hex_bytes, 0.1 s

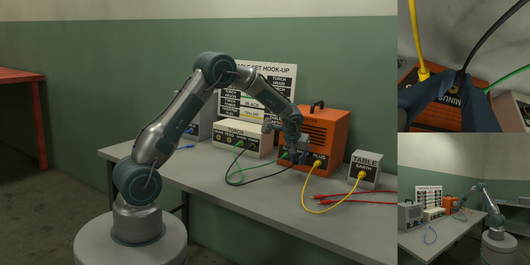R 415 489 1255, 28 86 43, -84 0 55, 19. Base. Camera 1405, 1 29 96, 100 -2 0

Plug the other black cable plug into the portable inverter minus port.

7E97F9807800800800FFF800800800
